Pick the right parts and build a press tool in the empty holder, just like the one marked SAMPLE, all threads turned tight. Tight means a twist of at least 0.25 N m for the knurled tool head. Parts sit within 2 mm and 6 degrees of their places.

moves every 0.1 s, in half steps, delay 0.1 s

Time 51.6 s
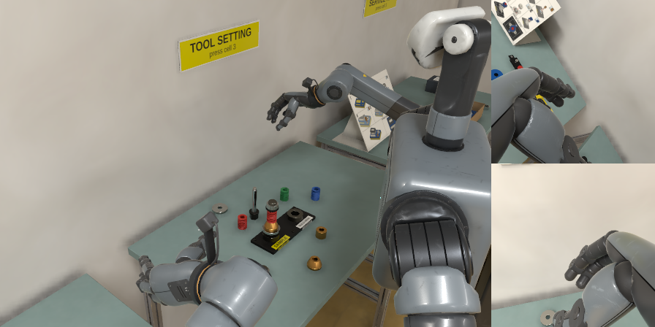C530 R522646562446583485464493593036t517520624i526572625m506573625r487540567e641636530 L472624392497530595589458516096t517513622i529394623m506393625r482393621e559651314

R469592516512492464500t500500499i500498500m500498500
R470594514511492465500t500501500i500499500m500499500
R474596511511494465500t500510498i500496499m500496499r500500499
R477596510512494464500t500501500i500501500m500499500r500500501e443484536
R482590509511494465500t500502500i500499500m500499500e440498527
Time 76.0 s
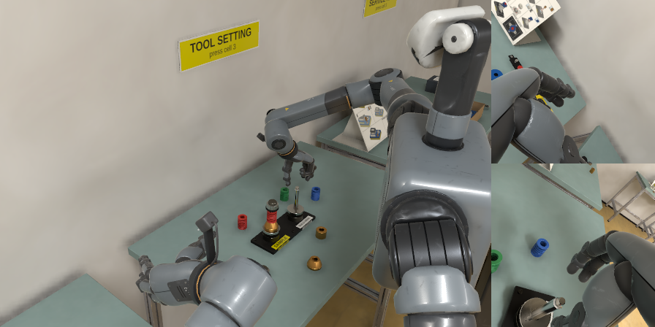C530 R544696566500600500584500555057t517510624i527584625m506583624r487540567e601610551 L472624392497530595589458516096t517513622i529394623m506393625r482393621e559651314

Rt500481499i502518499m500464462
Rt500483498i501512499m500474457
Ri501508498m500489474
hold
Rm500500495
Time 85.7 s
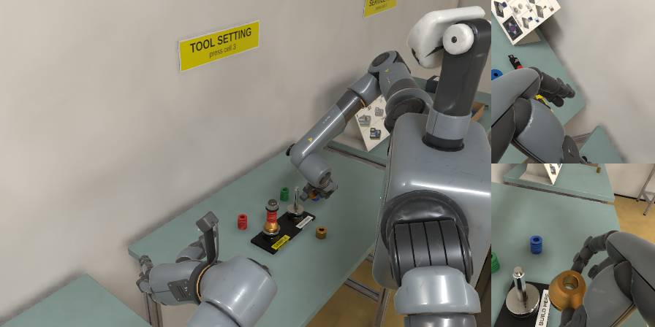C530 R554699551472591531581505559024t517518609i526573609m506545564r486543556e602597550 L472624392497530595589458516096t517513622i529394623m506393625r482393621e559651314

R499498545
R499500527
R500502513
hold
hold
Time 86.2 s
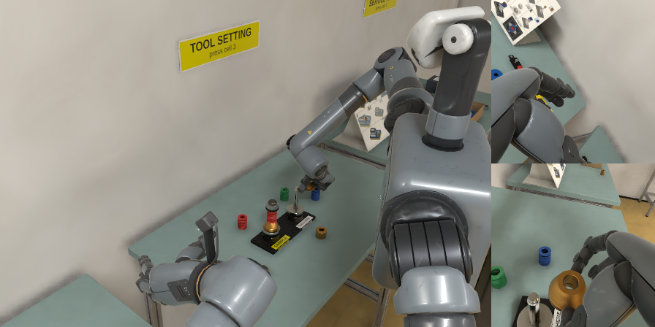C530 R554700558471591531581505559024t517518609i526573609m506545564r486543556e603595550 L472624392497530595589458516096t517513622i529394623m506393625r482393621e559651314

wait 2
R484500510498500499500
R468502522497500501500
R463504523
R468504522499500502500
R479504514499500502500
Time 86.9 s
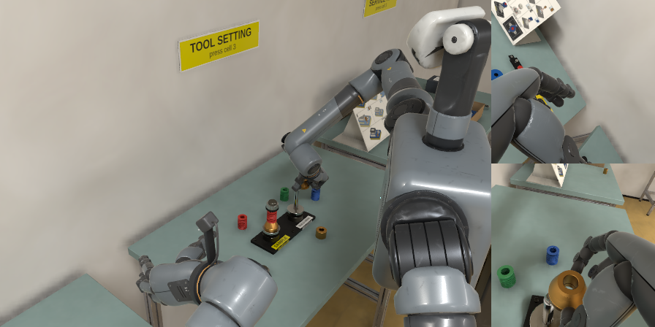C530 R548701562471591530581506559024t517518609i526573609m506545564r486543556e600598551 L472624392497530595589458516096t517513622i529394623m506393625r482393621e559651314

R490504506
R498506499
R501508498
R500508500
R500508500
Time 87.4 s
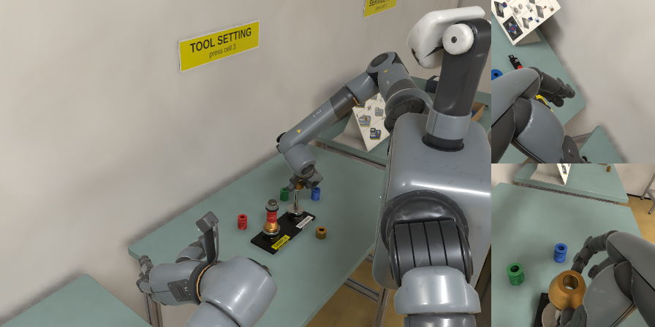C530 R546703564471591530581507559024t517518609i526573609m506545564r486543556e598599551 L472624392497530595589458516096t517513622i529394623m506393625r482393621e559651314

R501508498
R501508498
hold
hold
hold
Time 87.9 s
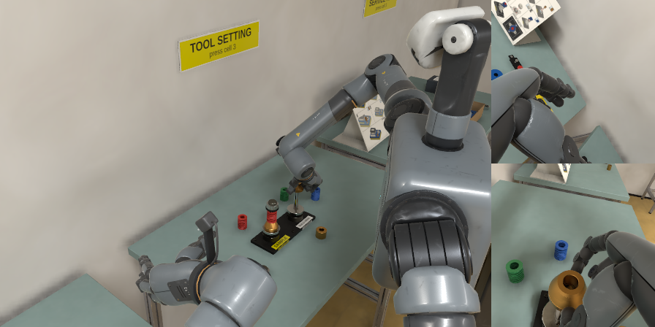C530 R545705564471591530581507559024t517518609i526573609m506545564r486543556e598600551 L472624392497530595589458516096t517513622i529394623m506393625r482393621e559651314

R500512500
R500528500
R503540499
R501548498e477528501
R501552498e475530500
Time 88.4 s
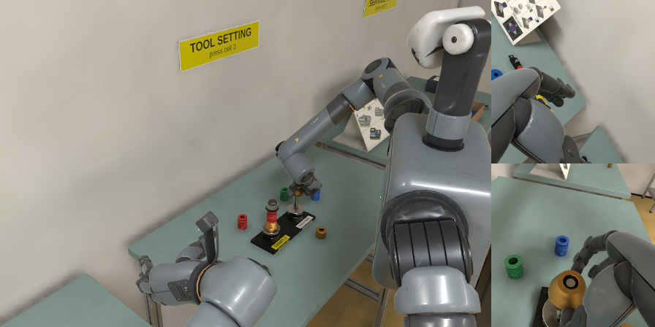C530 R546712564471591530581507559024t517518609i526573609m506545564r486543556e594606551 L472624392497530595589458516096t517513622i529394623m506393625r482393621e559651314

R501550498e478530500
R501540498e483528498
R501526498e488518498
R501516498
R501512498
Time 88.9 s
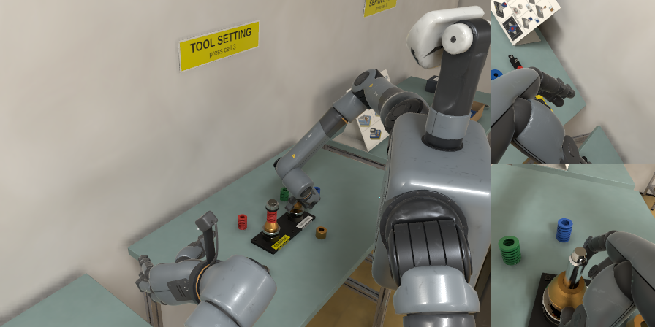C530 R546723564471591530581507559024t517518608i526573609m506545564r486543556e589612551 L472624392497530595589458516096t517513622i529394623m506393625r482393621e559651314

R501510498
R501508498
hold
hold
R501502498t502510498i499491497
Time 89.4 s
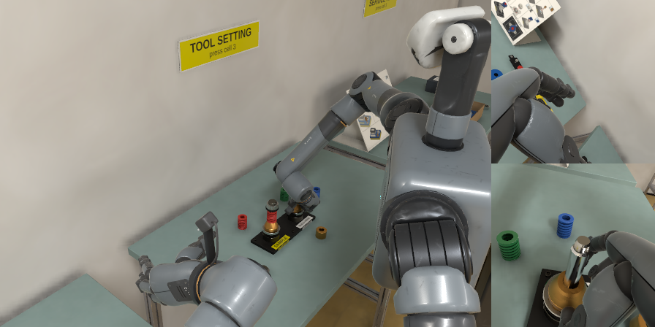C530 R546726564471591530581507559024t517518608i526573609m506545564r486543556e589613551 L472624392497530595589458516096t517513622i529394623m506393625r482393621e559651314

Rt499500500i500499500
Rt500499500i500501500
Rt500498500i500502500
Rt500497500i500502500
Rt500497500i500503500
Rt500496502i501507503m500499504r500498504
Ri500505503m500500506r500497506
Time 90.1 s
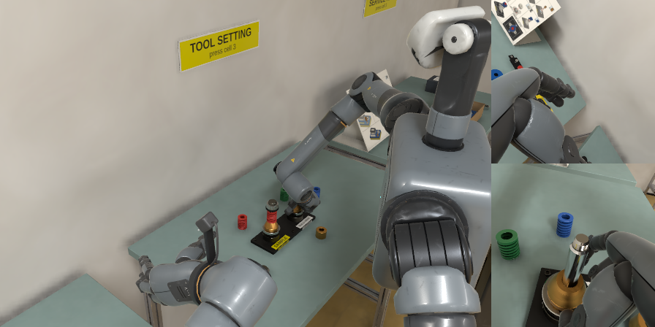C530 R546726564471591530581507559030t517514609i527577610m506545564r486543557e589613551 L472624392497530595589458516096t517513622i529394623m506393625r482393621e559651314

Ri500503502m500500506r500497507
Rm500500506r500499506
R504492497m500499505r500500504
R509482491m500499504
R515466485r500500501
